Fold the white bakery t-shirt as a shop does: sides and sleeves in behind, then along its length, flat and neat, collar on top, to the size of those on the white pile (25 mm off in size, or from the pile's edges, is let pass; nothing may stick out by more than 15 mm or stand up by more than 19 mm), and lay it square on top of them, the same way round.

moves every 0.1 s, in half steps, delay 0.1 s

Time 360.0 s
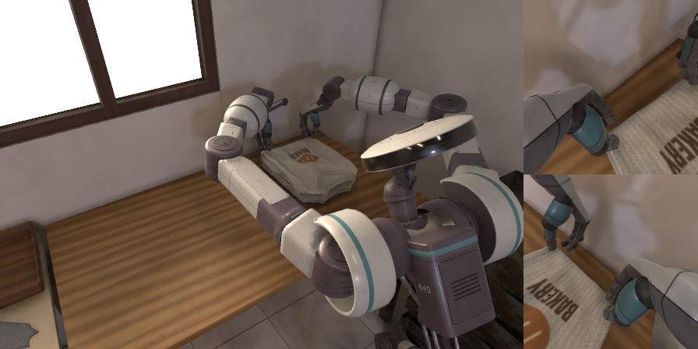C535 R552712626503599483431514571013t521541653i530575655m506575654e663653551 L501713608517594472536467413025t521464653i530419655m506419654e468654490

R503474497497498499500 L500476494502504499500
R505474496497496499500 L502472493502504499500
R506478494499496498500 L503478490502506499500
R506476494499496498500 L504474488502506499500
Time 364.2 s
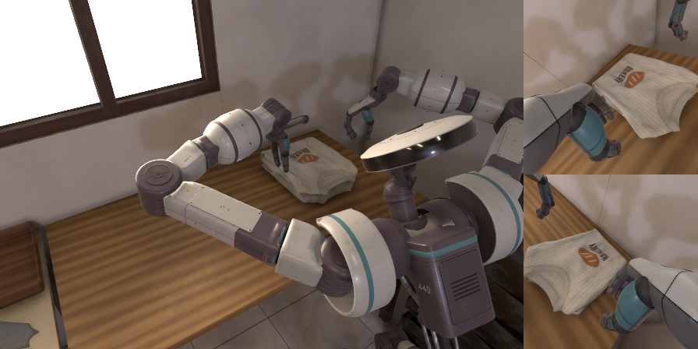C535 R598694587510597478424522561046t521525653i530591655m506592654e712650528 L517694538515597480518478404051t521477653i530406655m506406654e433644441

R497520503503506503500t500488500i500511500m500511500 L495520508504492499500t500512500i500489500m500489500
R497522503503506503500t500488500i500511500m500511500 L495522508504492499500t500512500i500489500m500488500
R497524503502508506500t500491500i500509500m500509500 L495522508504492501500t500512500i500489500m500488500
R498526505502510506500 L494522506504492501500t500511500i500489500m500489500
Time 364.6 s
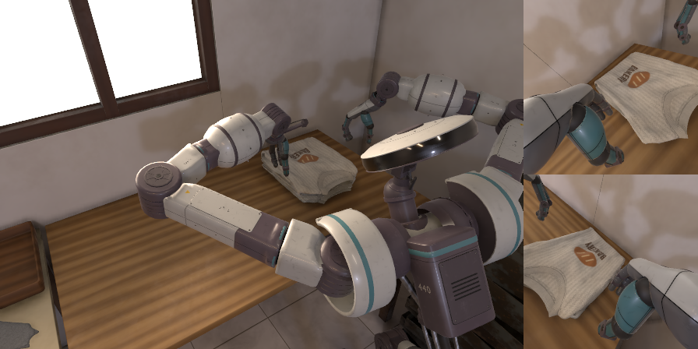C535 R597699588506598480427518566077t521509653i530607655m506607654e714651527 L516698541516597484524481405083t521494653i530391655m506390654e433647441

R497524503502510506500 L495522508506492500500t500511500i500489500m500489500
R495524504504508505500 L495522508506490500500t500511500i500489500m500490500e499502498
R497526503504508505500 L494524506504490501500m500493500
R497526503502510506500 L496522506504490501500
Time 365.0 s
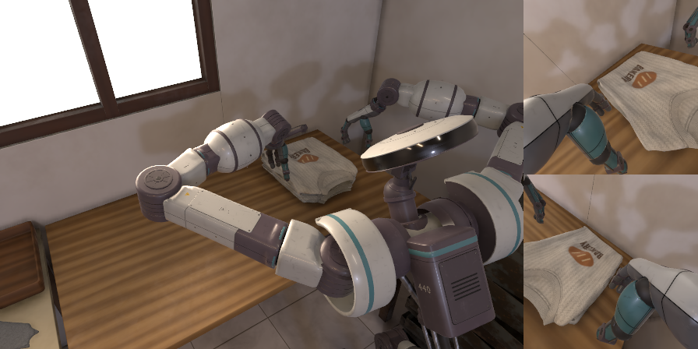C535 R596705589501598481431514571084t521506653i530610655m506611654e716654526 L514703543517598489531484406112t521508653i530375655m506377655e432648441

R497524503502510506500 L496524508504490501500
R496524501502510506500e505504496 L496524508506490500500
R496524501504510505500e505504496 L496524506506490500500
R496524501504510505500e507506495 L498520505506490500500
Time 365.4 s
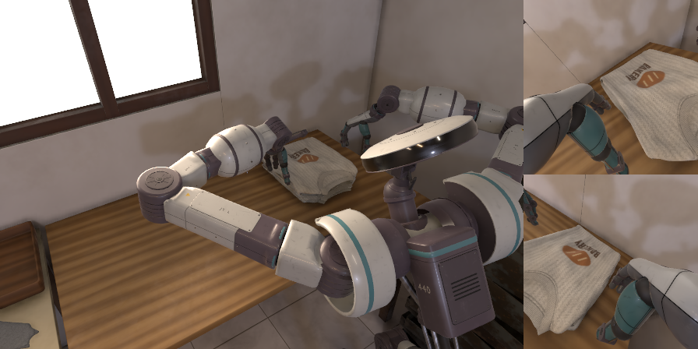C535 R595710589496598483436511576084t521506653i530610655m506611654e717656525 L514708545518598494538488408115t521510653i530374655m506375655e432650441

R498524501502510506500 L499522504504490499500
R498522501502508506500 L500522506504492499500
R498522501504508505500 L498522505504492501500
R496520501504510505500 L499518504504490501500
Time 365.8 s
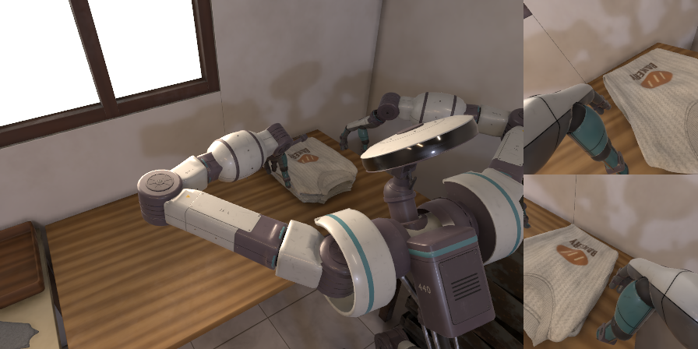C535 R595715590491598485441507581084t521506653i530610655m506611654e719658524 L513713546519598498544490411115t521510653i530374655m506375655e432653442

R496520499502510506500 L499518503504490501500
R497520499501508504500 L501518504504492501500
R497518499501508504500 L501518504504492501500
R497516499503508503500 L501516502504492501500
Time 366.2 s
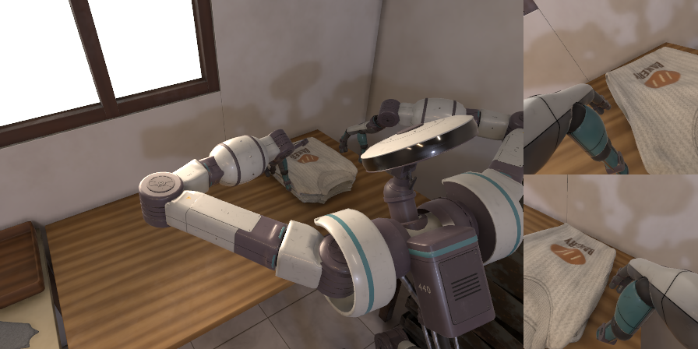C535 R594719590487598488447503585084t521506653i530610655m506611654e719660524 L513717547519598503550493414115t521510653i530374655m506375655e432655443

R499516498503508503500 L501514502504492501500
R499514498501506504500 L503514501504492499500
R498512501501506504500 L503512501504494499500
R498510501501506504500 L503512501504494501500e501498504
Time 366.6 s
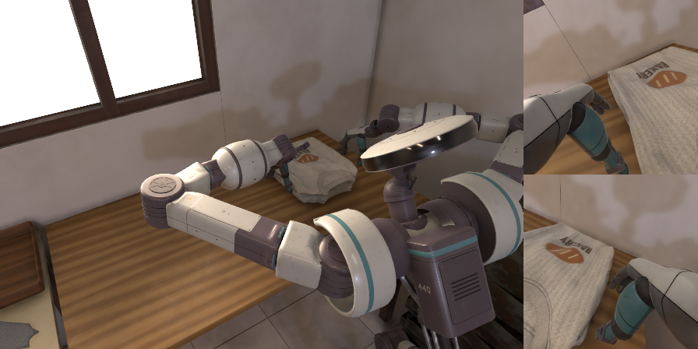C535 R593722590484598490451501587084t521506653i530610655m506611654e720661523 L513720547519598507555495416115t521510653i530374655m506375655e432657444

R499510498503506503500 L501510502503494501500e502498506
R499510498503504503500 L502508499502496499500
R499508498501504502500 L502508499502496499500
hold
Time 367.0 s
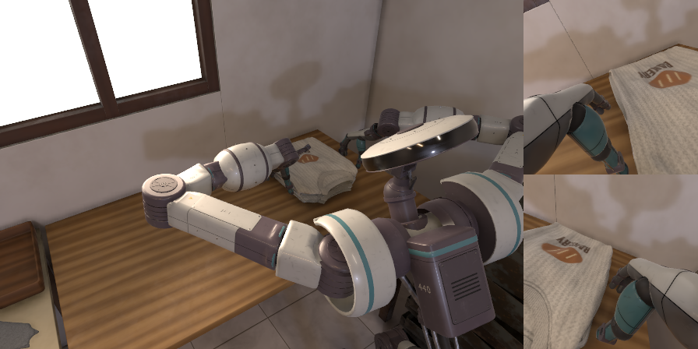C535 R593725590481598492455498589084t521506653i530610655m506611654e721662523 L514722548519598510558497419115t521510653i530374655m506375655e433658445

hold
R500500500
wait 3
R498502501
R499502503 L499502503
hold
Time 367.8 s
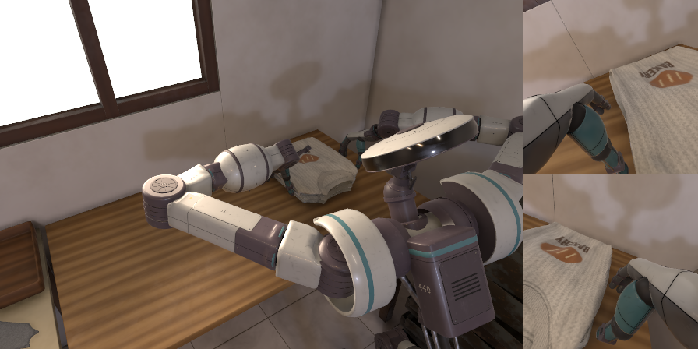C535 R593725590481598492456498590084t521506653i530610655m506611654e721663523 L514723548518598510559497419115t521510653i530374655m506375655e433658445

hold
hold
R499496498 L500498500
R499494498 L502498499
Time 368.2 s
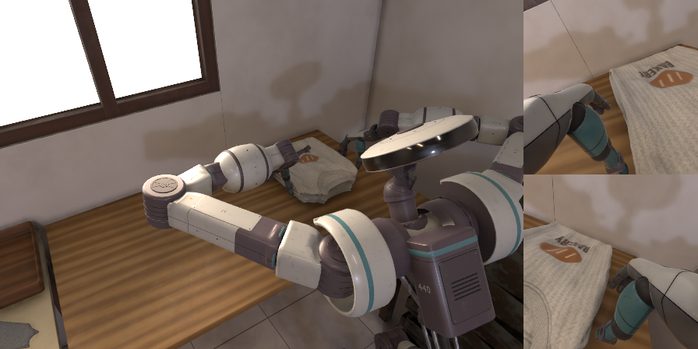C535 R593725590481598492456498590084t521506653i530610655m506611654e721663523 L514723548518598510559497419115t521510653i530374655m506375655e433658445

R498494501 L503496501
R498494501 L503496501
R500494500 L503496503
R499494498e500494500 L503496503
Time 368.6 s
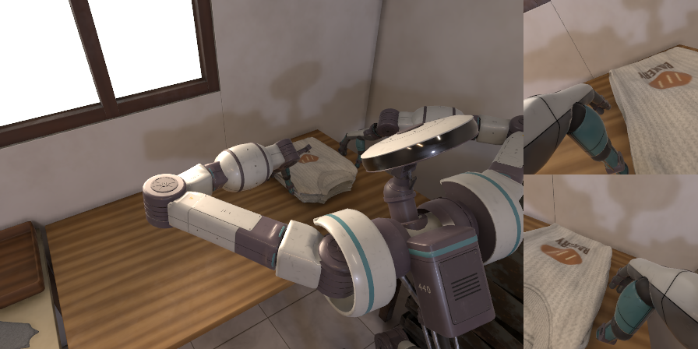C535 R592723590481598492456498590084t521506653i530610655m506611654e721662523 L514722548519598510559497419115t521510653i530374655m506375655e433658446

R497494499e500490500 L505496502
R497494497 L506498504
R497494497 L508496505
R497498497 L508498505
